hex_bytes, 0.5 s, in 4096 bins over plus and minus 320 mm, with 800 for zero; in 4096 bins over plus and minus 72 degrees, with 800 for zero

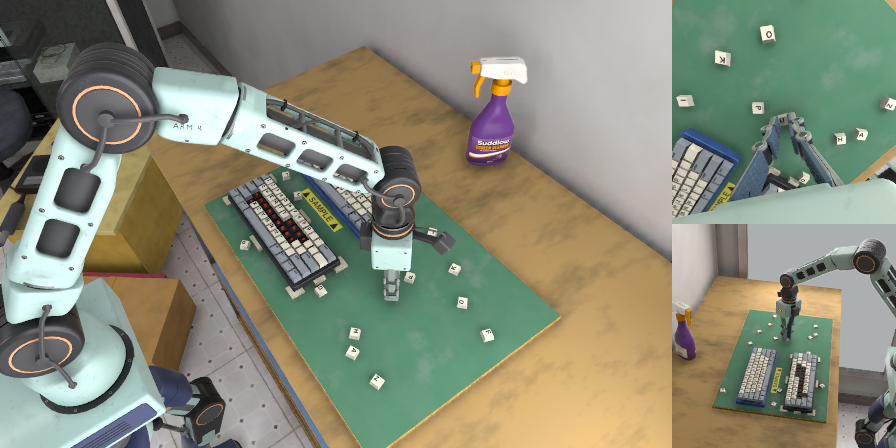R 41 747 459, 0 100 1, -12 1 -99, 15. Base. Camera 1754, -6 77 63, 100 8 0

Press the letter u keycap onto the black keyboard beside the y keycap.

7127617198037FE736E42800800800
